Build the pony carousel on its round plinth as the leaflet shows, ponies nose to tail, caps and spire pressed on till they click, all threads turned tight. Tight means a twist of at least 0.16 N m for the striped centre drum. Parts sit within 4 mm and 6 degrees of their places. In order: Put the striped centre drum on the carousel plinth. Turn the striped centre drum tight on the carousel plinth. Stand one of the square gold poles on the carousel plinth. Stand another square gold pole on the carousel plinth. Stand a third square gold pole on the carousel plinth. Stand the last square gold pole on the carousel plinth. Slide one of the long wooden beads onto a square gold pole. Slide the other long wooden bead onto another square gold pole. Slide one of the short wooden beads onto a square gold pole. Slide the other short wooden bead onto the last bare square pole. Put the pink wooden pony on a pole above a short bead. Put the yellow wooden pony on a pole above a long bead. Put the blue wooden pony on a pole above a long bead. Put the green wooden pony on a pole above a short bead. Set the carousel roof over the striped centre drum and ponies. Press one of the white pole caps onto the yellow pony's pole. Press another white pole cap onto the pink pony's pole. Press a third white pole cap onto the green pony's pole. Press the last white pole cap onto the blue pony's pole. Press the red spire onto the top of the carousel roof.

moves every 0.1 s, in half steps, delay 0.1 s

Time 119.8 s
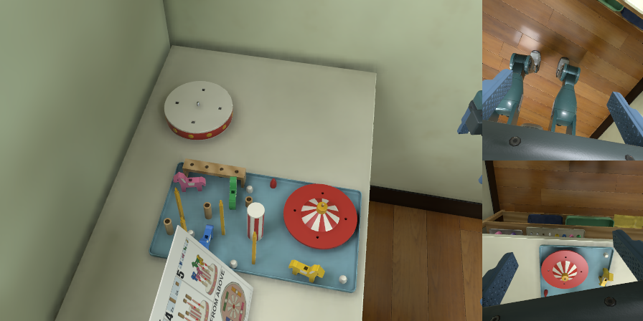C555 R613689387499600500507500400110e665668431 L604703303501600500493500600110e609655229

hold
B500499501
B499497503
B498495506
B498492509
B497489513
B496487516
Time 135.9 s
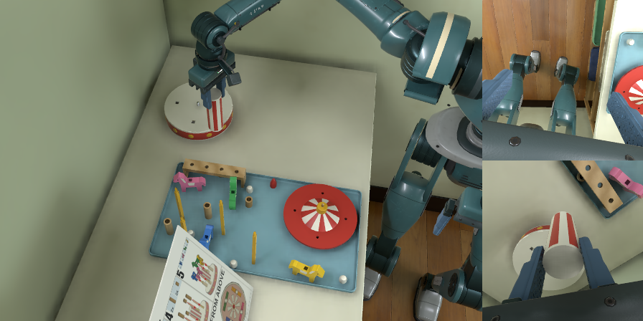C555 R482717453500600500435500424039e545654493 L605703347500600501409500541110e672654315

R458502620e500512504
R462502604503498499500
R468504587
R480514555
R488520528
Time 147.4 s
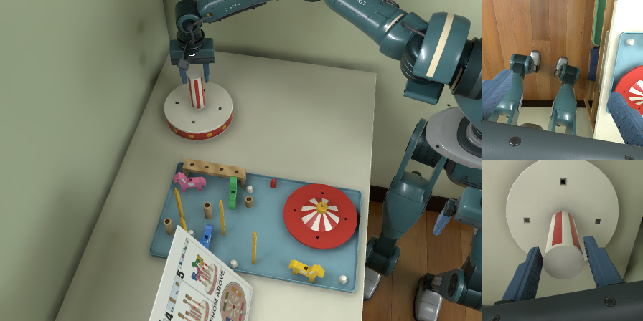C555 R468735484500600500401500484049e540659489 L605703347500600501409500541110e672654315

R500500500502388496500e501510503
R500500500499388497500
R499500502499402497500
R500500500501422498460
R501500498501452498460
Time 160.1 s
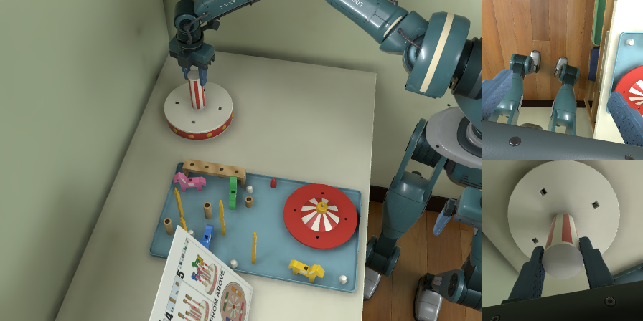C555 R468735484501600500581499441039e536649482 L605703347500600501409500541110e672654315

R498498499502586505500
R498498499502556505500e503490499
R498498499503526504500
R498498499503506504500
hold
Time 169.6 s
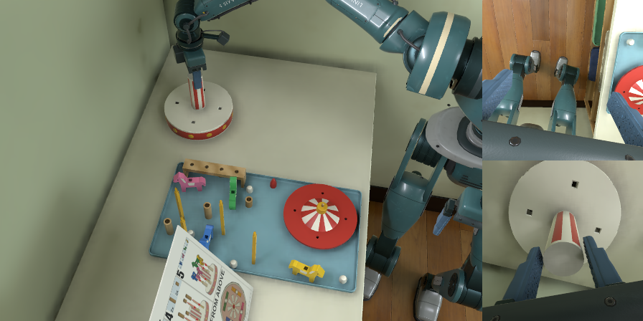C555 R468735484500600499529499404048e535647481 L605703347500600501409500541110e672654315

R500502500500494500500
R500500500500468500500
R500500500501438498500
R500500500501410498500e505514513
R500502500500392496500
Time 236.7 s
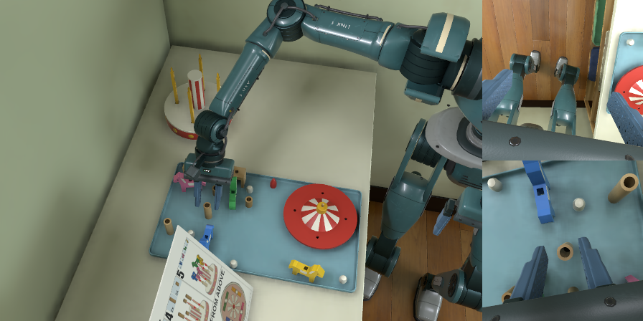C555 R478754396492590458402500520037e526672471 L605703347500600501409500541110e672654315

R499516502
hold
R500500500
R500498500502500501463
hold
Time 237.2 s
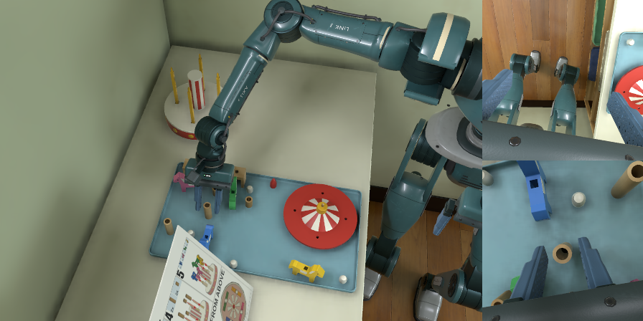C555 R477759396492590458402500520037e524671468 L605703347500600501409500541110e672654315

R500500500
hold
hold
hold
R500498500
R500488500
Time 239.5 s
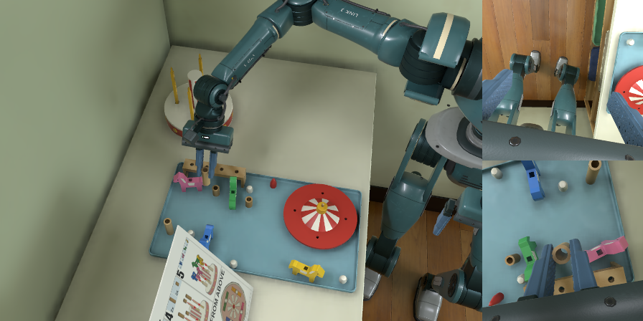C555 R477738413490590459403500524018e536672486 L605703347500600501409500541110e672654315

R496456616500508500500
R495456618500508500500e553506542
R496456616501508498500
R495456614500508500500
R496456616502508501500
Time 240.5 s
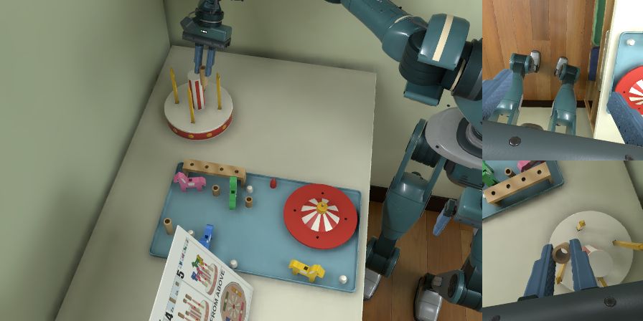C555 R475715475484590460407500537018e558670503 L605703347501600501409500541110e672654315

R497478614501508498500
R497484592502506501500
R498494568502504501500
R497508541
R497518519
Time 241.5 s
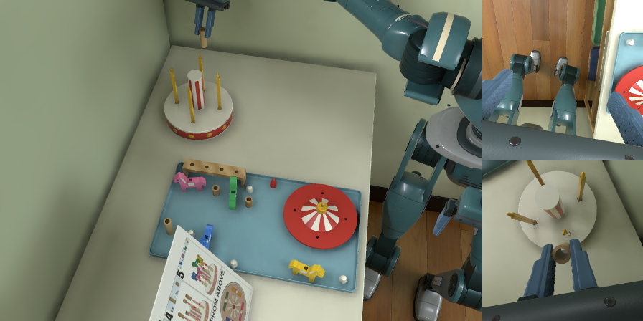C555 R473713504482590461410500543018e554668501 L605703347500600501409500541110e672654315

R490508475524500496500
R486508469531500495500
R486508471530500495500e490482493
R490514475524500496500e489494495
R493518483516498499500e493496496
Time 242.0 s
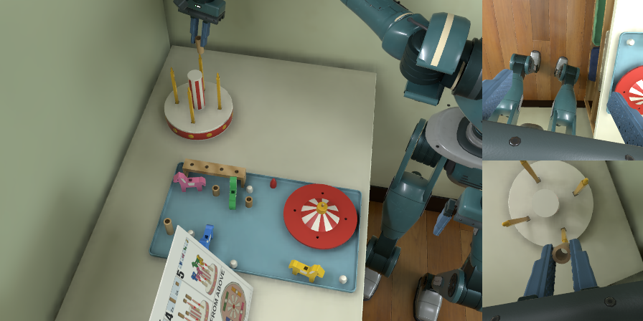C555 R471715498486597482410494542018e554664500 L605703347500600501409500541110e672654315

R496522491507498499500e493502496
R499524497
R500520500496502500500
R501514503490502502500
R501508507485500504500
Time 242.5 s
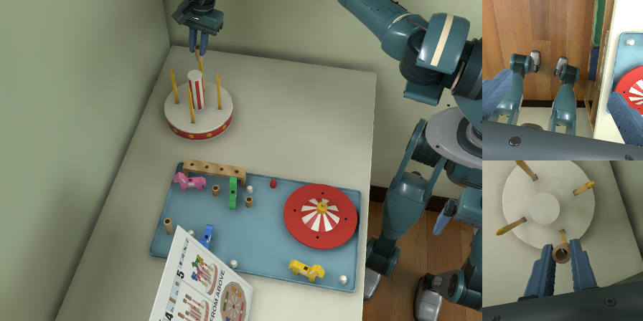C555 R470720496486598485410494542018e553665500 L605703347500600501409500541110e672654315

R503504508480500504500
R503502508479500503500
R503502508479500503500
R501502507479500505500
R501502507480500504500
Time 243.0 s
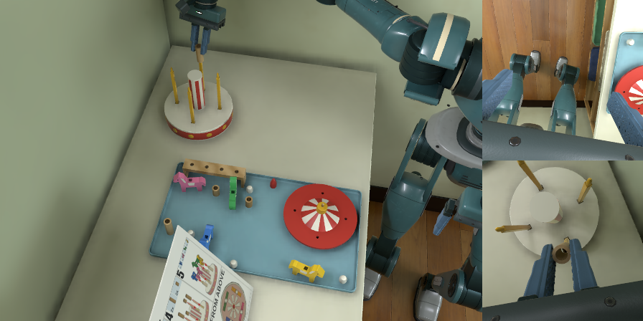C555 R470721498483593468410498543018e553669500 L605703347500600501409500541110e672654315

R502502505487500503500
hold
hold
hold
R500516500
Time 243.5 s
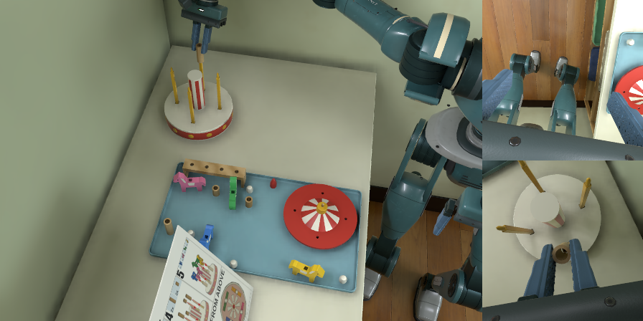C555 R471722499481590461410500543018e553672500 L605703347500600501409500541110e672654315

R500536500
R498548499
R499552497
R501552498
R502552501
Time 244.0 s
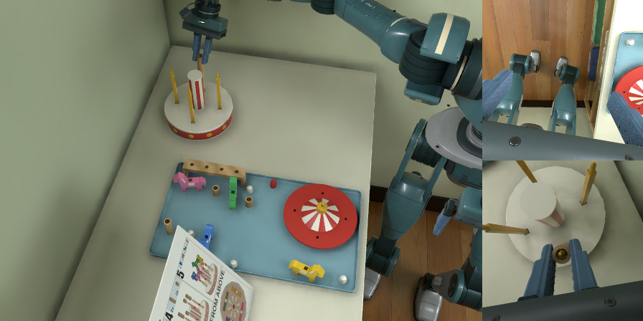C555 R470732498481590461410500543018e553676500 L605703347500600501409500541110e672654315

R500554500
R499554497
R501550498
R501546498
R500536500
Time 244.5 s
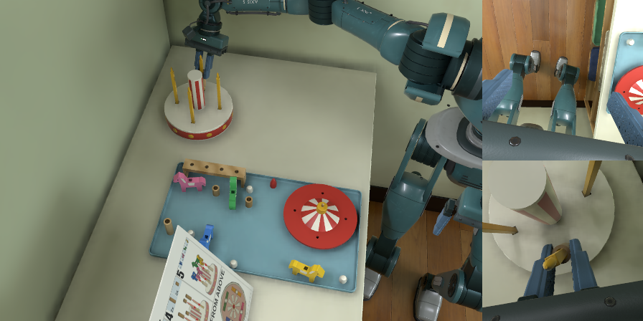C555 R470746498481590461410499543018e552682498 L605703347500600501409500541110e672654315

R501526498
R501512498
hold
R501502498
hold
R500500500500500500500
hold
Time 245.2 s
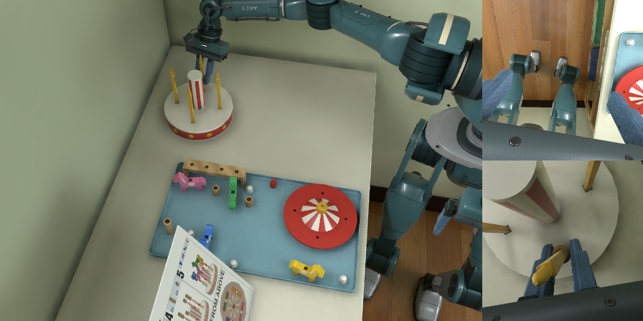C555 R470750498481590461410499543018e551685496 L605703347500600501409500541110e672654315

hold
hold
R500500500500500500513
hold
hold
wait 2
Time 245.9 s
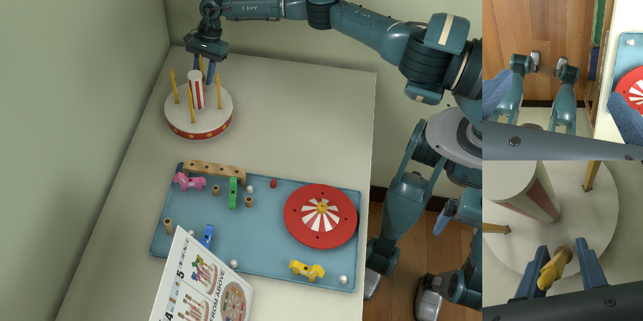C555 R470751498481590461410499543031e551685496 L605703347500600501409500541110e672654315

R501482498
R501460498499500497500
R501428498
R499402497
R498392495
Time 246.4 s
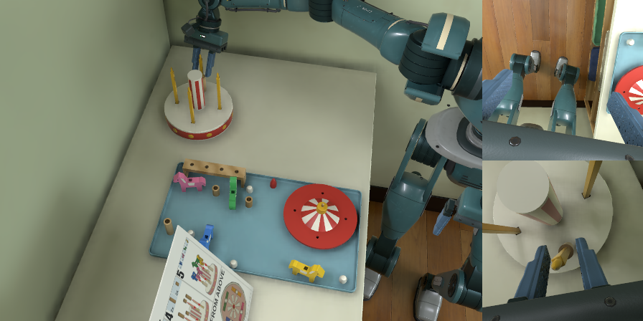C555 R470739498482590461410500543031e552680498 L605703347500600501409500541110e672654315

R496398489
R493424470499500502500
R491454446499500502504e504488504
R485476417
R482488393500500500503
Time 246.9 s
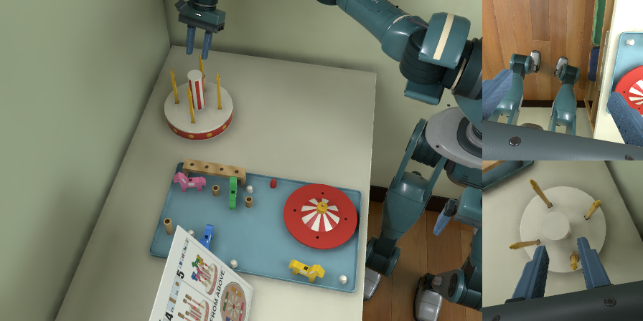C555 R469719490481590461410500543035e554670501 L605703347500600501409500541110e672654315

R481498377
R481504372
R479516371e470502476
R481528377e459506471
R479534376497502501500e455504464
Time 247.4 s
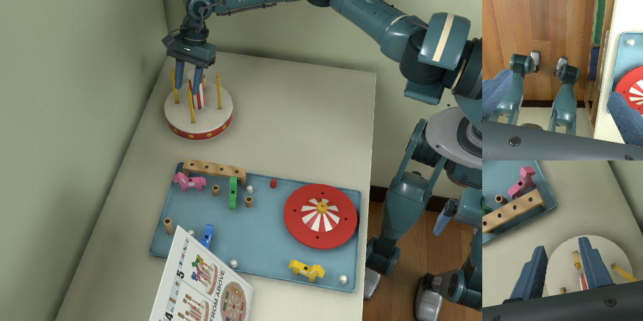C555 R464720457482591462410500543037e548668497 L605703347500600501409500541110e672654315

R480536378e452500461
R481536377e449502450 Le500498500
R482536379e446502442
R481536377e445502435
R481538377
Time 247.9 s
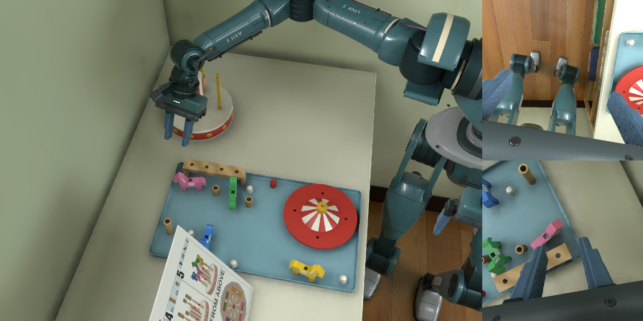C555 R459729424481590462410500544037e535669485 L605703347500600501409500541110e672654315

R480538378
R482536379
R484532389
R486528406
R489528437
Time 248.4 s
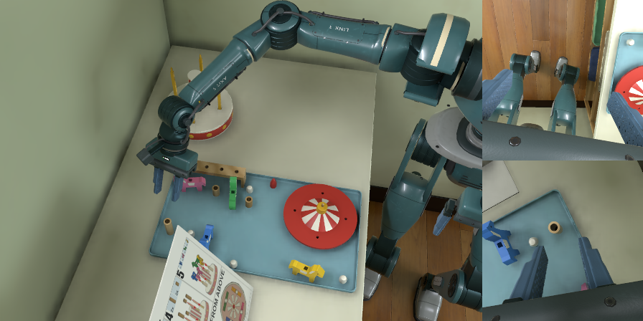C555 R455739393482591462410501544037e522670462 L605703347500600501409500541110e672654315

R494530463
R497522487
hold
hold
hold
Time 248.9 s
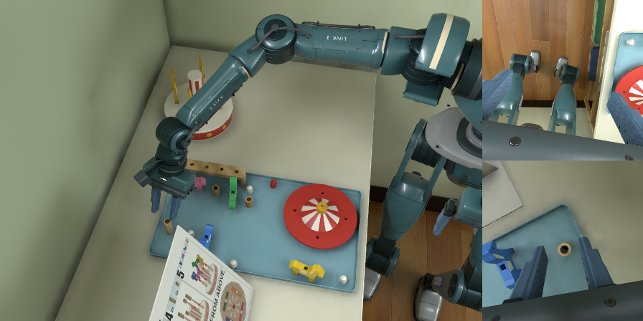C555 R453744385481591462410500545037e519671452 L605703347500600501409500541110e672654315

R501522498
R501544498
R503556499502500501500
R502554501
R502546501
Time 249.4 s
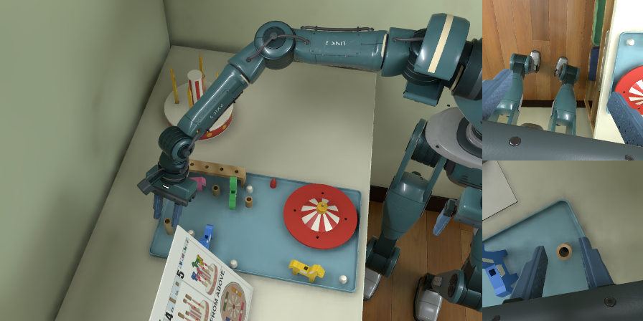C555 R454753385481591462411500545037e518673450 L605703347500600501409500541110e672654315

R499530502
R500514500
R500504500
hold
R500500500500500500463
hold
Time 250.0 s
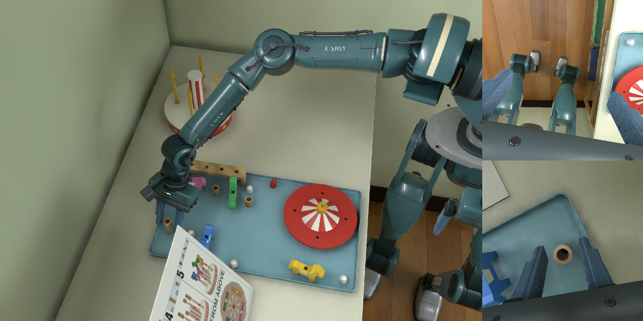C555 R454759385481591462411500545037e518676447 L605703347500600501409500541110e672654315

R500500500
hold
hold
hold
R500498500
R500488500
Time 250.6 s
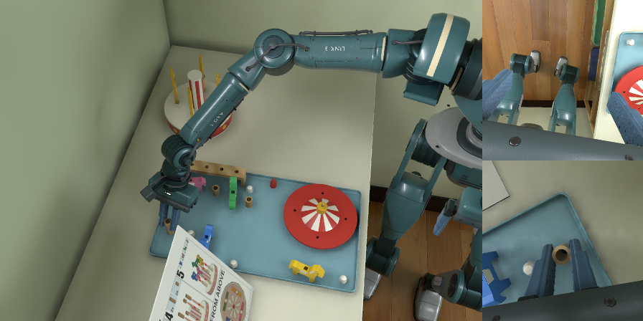C555 R454759385481591462411500545018e518676447 L605703347500600501409500541110e672654315

R500474500
R500460500
R501452498
R499456497
R498464499
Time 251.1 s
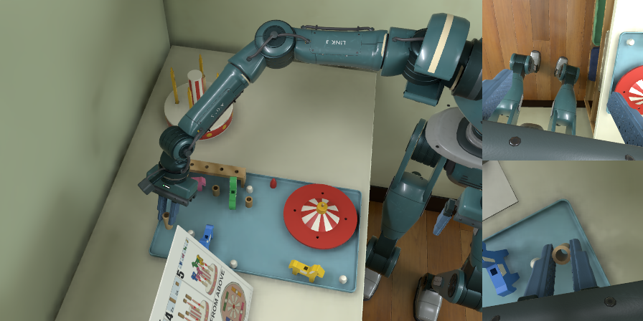C555 R454749385481591462411500545018e518673450 L605703347500600501409500541110e672654315

R500482500
hold
R500500500
hold
R501498503500502500500
R502490510500508500500
R504478524500514500500
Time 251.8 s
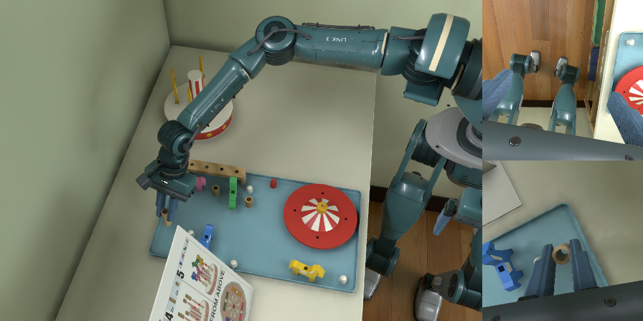C555 R454746385481591462411500545018e519672452 L605703347500600501409500541110e672654315

R509468549498528499500
R513462573498540499500
R516456593500552500500
R520452604501560498500e545496589 Le500498500
R520448608501562498500e550502583
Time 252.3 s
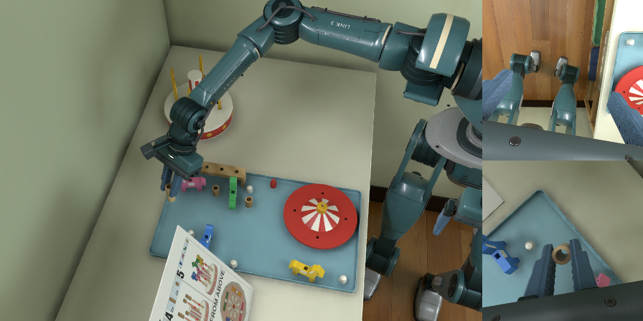C555 R456738401471591470428500569018e524669468 L605703347500600501409500541110e672654315

R521450611501562498500e550502574
R522450614501564498500e550498565
R523450612500564500500e549496558
R521448611500562500500e545494549
R523450612501562498500e544496542
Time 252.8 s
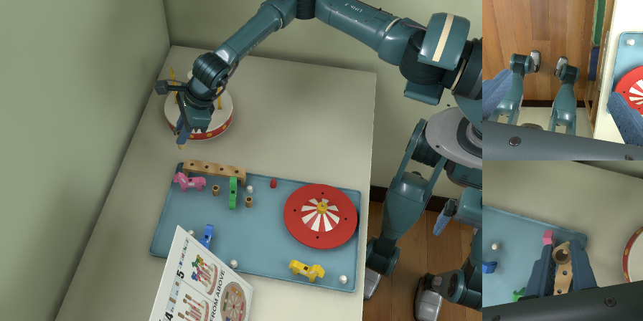C555 R462724430460591490478501598018e538669488 L605703347500600501409500541110e672654315

R524450610499562497500
R524454605501560498500
R522460591501552498500
R515470568500538500500e520498514
R509490545500524500500
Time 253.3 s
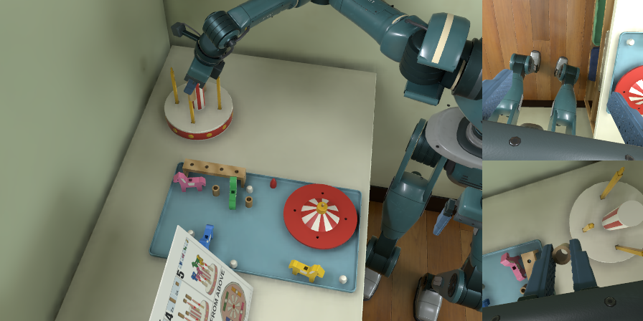C555 R468712458461592512531501595018e549666498 L605703347500600501409500541110e672654315

R505508525501514498500
R502510510
hold
hold
hold
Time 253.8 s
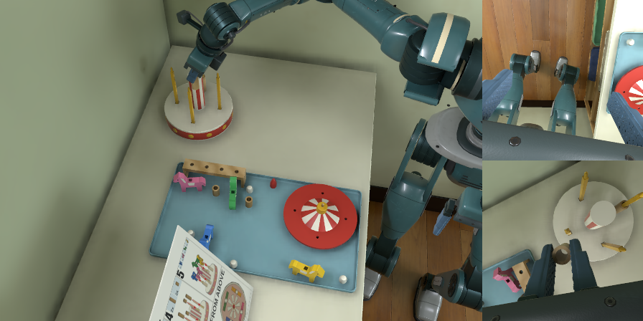C555 R469711465464592517543500590018e551667499 L605703347500600501409500541110e672654315

R490506506498502490500
R479510514496502480500
R474512516496502476500
R472512515496502476500
R474512516496500476500
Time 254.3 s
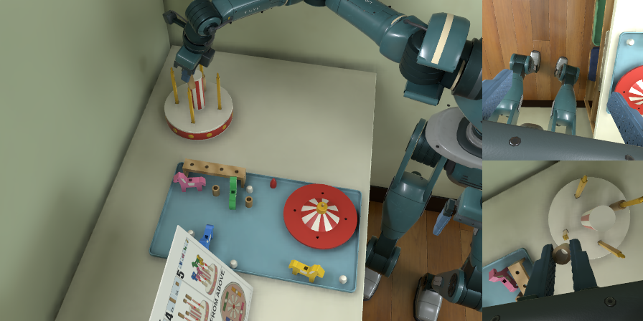C555 R465713468477596515544497590018e546666495 L605703347500600501409500541110e672654315

R477514515495500478500
R484518510498500486500
R494524504501500494500
R499524502
R502520501
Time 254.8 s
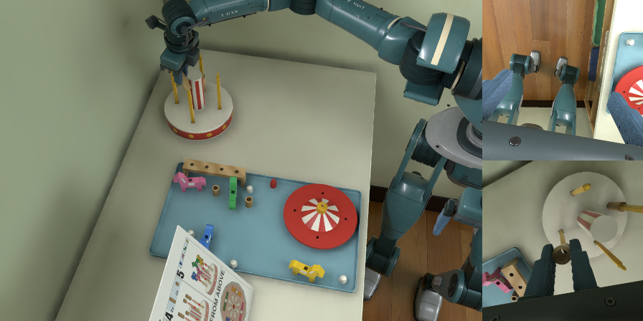C555 R461718470491599513543492590018e537666487 L605703347500600501409500541110e672654315

R503514499501500507500
R505510498502500514500
R507510499503500517500e527506527
R506510501503500517500e529510528
R507512499504500520500
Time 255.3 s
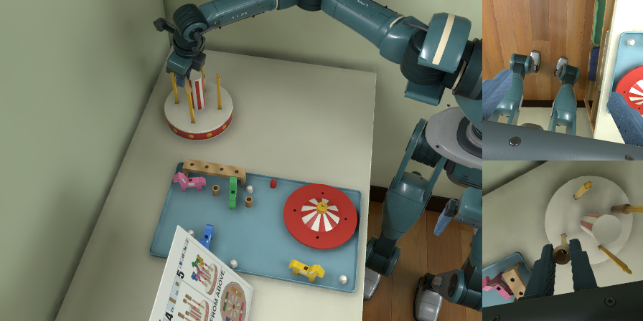C555 R462720469481597514544496590018e541666491 L605703347500600501409500541110e672654315

R507512499504500520500
R509512500505500518500
R506514501505500516500
R504514500
R502514501502500501500
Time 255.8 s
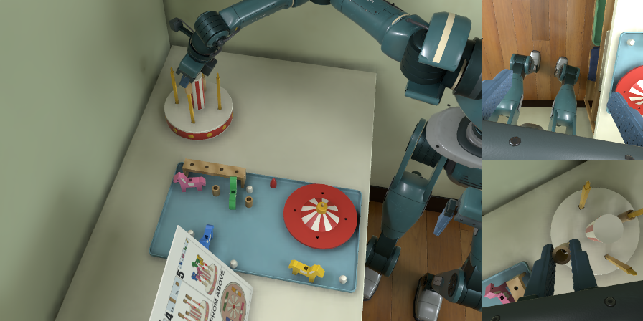C555 R464720469464591518544500590018e548667497 L605703347500600501409500541110e672653315

hold
hold
R500502504
R500492504
hold
R500494500
